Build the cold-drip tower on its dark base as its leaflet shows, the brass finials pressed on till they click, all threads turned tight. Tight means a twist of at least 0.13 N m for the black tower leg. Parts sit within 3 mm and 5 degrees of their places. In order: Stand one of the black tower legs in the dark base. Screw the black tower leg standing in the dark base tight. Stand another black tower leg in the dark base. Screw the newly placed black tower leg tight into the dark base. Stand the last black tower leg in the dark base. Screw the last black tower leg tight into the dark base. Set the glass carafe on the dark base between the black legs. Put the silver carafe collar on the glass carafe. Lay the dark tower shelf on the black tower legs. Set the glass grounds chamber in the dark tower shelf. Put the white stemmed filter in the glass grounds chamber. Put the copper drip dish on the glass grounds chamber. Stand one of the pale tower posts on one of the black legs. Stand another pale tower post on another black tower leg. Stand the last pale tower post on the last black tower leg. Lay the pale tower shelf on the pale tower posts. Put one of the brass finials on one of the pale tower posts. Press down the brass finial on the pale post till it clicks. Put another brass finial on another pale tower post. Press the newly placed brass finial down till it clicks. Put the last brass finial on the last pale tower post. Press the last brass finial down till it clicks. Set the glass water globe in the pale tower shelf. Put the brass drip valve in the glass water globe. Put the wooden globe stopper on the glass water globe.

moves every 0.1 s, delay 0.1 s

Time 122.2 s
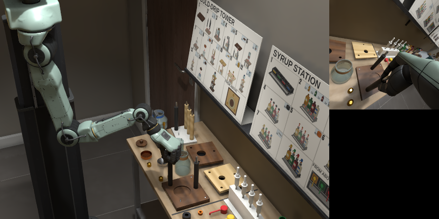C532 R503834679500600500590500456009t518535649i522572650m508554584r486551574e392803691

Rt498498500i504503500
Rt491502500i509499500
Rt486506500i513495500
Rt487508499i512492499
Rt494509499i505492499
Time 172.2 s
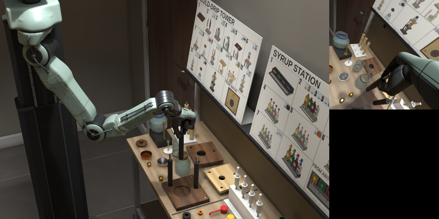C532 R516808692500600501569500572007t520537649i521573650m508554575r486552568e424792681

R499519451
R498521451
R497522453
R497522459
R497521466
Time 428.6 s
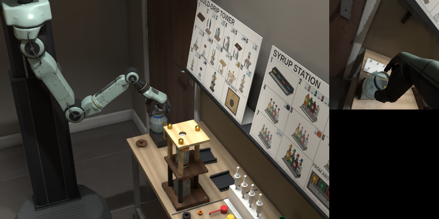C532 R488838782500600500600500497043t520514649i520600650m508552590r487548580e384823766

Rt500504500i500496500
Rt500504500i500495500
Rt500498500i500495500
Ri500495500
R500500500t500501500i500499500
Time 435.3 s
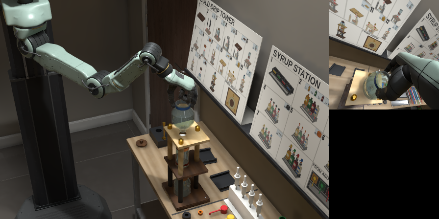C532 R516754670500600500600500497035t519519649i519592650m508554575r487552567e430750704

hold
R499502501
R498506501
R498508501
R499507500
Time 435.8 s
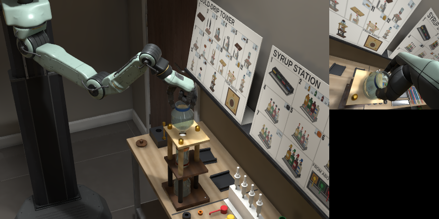C532 R515756670500600500600500497035t519519649i519592650m508554575r487552567e429752704

R500507500
R500507500
R500507500
R501507499
R501508499
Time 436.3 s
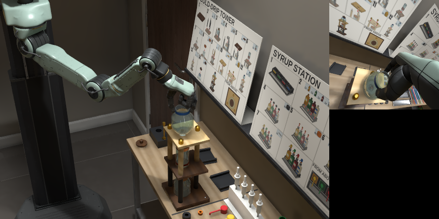C532 R516761670500600500600500497035t519519649i519592650m508554575r487552567e429755705

R501507499
R500504500
hold
hold
Rt502513498
hold
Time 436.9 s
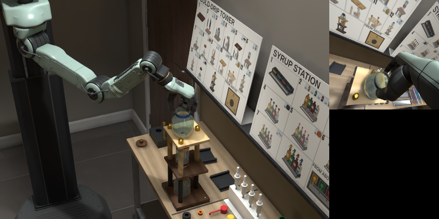C532 R516763670500600500600500497035t518519649i519592650m508554575r487552567e428757705

hold
R500501500t501507500i501494500
Rt499500500i500500501
Rt500499500i500501500
hold
Rt500499500i500500499
Rt500499500i500501500
Rt500495500i500505500m500500501r500500501
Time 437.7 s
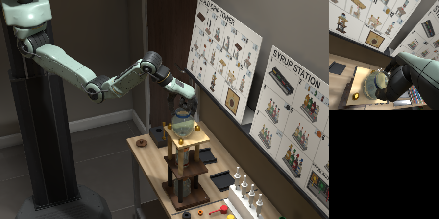C532 R516763670500600500600500497038t518517649i519594650m508554575r487552567e428757705

Rt500494500i500506500m500499506r500498505
Rt501496500m500499507r500498506
Ri500502500m500500507r500499506
Rm500500507r500499507
Rm500500507r500499506
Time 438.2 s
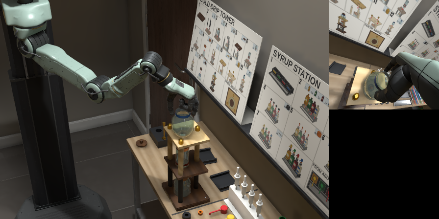C532 R516763670500600500600500497045t519512649i519600650m508553583r487550574e428757705

Rm500499505r500498505
hold
Rm500500501
R500497500
R500491500
R499486500
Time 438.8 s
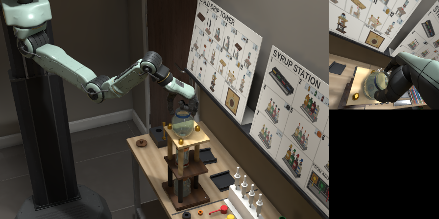C532 R516763670500600500600500497045t520512649i519600650m508553589r487548580e428756705

R499483500
R500484500
R500488500
R500493500
hold
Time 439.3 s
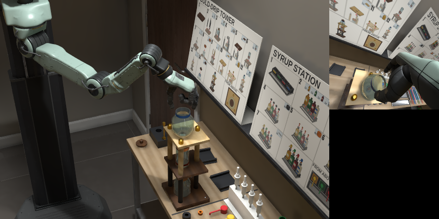C532 R516755670500600500600500497045t520512649i519600650m508553589r487548580e430751704

hold
hold
hold
R500497508t500502500i500498500
R500495518t500506500i500494500
R499499530t500509500i500491500
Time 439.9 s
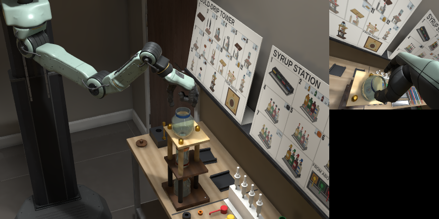C532 R516754672500600500600500497044t519513649i519599650m508553589r487548580e430751705

R497506539t500511500i500489500
R496515544t500511500i501489500
R494522544t500510500i501489500
R493527542t500509500i500496500
R493529541t500502500i500496500
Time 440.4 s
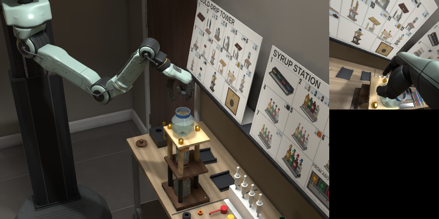C532 R514761694501600499600499496021t519528649i520583650m508553589r487548580e431765716

R492531540t500503500i500497500
R491533539t500501500i500497500
R491534537t501506499i501494499m500500498r500500498
R491534536t500502500i500499500m500500501r500500501
R491535535t500504499i500497499m499500500r500501500
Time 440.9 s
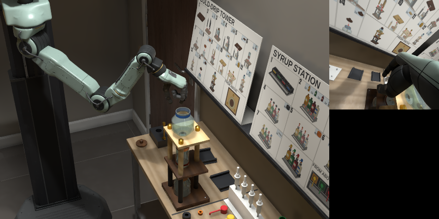C532 R509779715501600499600499497013t520533648i521578649m508553588r487548579e427785730

R491535535500501501500t499499501i499502501m500500501r500500501
R490535535t500499500
R490534535
R490535535t500499500
R490535535
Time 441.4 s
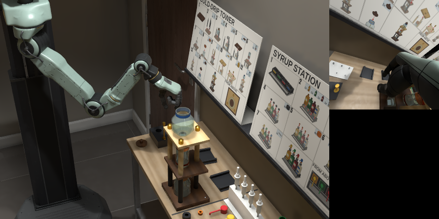C532 R504798735500600499600500495014t520533648i520580650m508553589r487548580e416801744

R489535534501499500500
R489534534
R489533535
R490531534
R491526530
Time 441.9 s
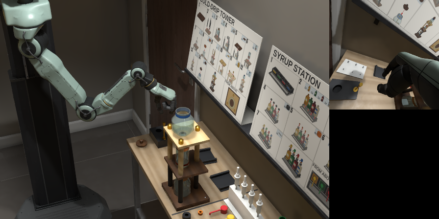C532 R498817754500600500600500496015t519532649i520580650m508553589r487548580e403814755

R492521524
R495515516
R497511509
R499505504
hold
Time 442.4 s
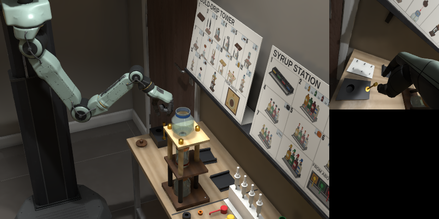C532 R495826764500600500600500496015t519532649i520580650m508553589r487548580e394819761

hold
R499500500
hold
R500500500
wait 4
R501508500
R501516499
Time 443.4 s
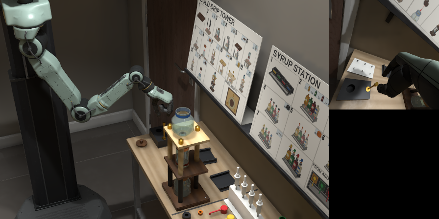C532 R495827764500600500600500496015t519532649i520580650m508553589r487548580e394819761

R501521499
R501521500
R500518500
R500514500
R500507500
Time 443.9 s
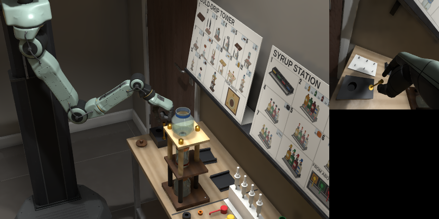C532 R495837764500600500600500496015t519532649i520580650m508553589r487548580e390821761

hold
hold
Rt500504500i501495500
Rt500505500i501493500
Rt500505500i501493500
Rt500505500i501493500
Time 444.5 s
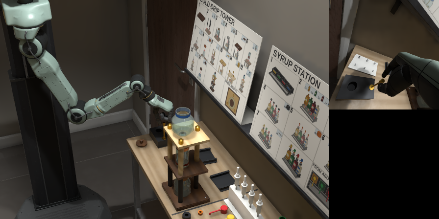C532 R495838764500600500600500496009t520536649i521575651m508553589r487548580e389821761

Rt500504500i501494500
Rt500504500i501493500
Rt500505500i501493500
Rt500503499i500495498
Rt501507498i501492497m500500497r500500497
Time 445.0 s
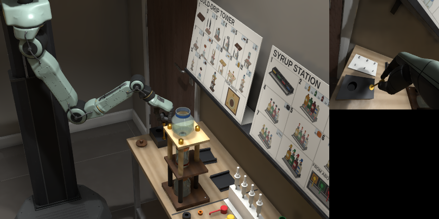C532 R495838764500600500600500496002t519540649i522569652m508553589r487548580e389821761

Rt501509497i501491496m500500496r500500496
Rt501510497
Rt501511497i502489497m500500496r500500496
Rt501511497m500500496
Ri502488496r500500497
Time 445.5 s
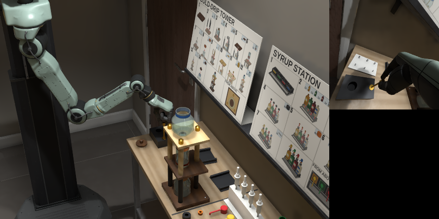C532 R495839764500600500600500496001t519541649i522568651m508553584r487548575e389821761

Rm500500496r500501497
Rm500500496r500501497
Rr500501497
Rm500500497r500501497
R500500499
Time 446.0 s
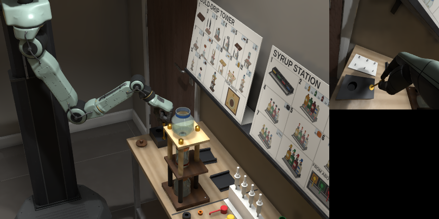C532 R495839764500600500600500496001t519540649i522568651m508553578r487549570e389821761

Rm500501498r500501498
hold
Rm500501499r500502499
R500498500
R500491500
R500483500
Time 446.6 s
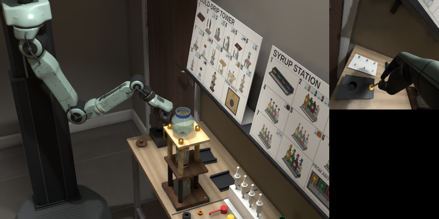C532 R495838764500600500600500496001t519540649i522568651m508554576r487551567e389821761

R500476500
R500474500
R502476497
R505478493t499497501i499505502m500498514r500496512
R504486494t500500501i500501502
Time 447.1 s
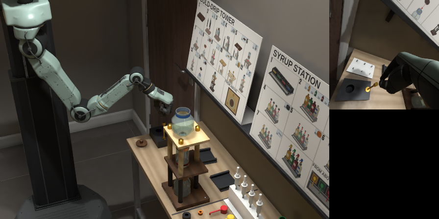C532 R496826763501600500600499496000t520546647i523561648m508554576r487552567e395818760

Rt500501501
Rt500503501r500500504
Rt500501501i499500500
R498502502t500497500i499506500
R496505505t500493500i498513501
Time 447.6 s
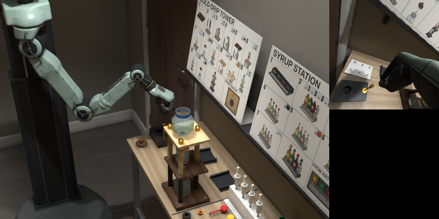C532 R497823762500600500600500496000t519546649i522563651m508552590r487548580e397817760

R496508506t500490499i498515500
R498508504t500489500i499512499
R499506501i499509498
hold
hold
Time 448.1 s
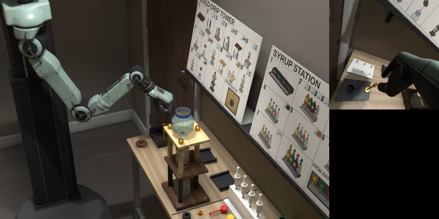C532 R495826764500600500600500496011t519534649i521577650m508552590r487548580e394818761

Ri500501500
hold
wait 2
R501508500
R501516500
R500521500
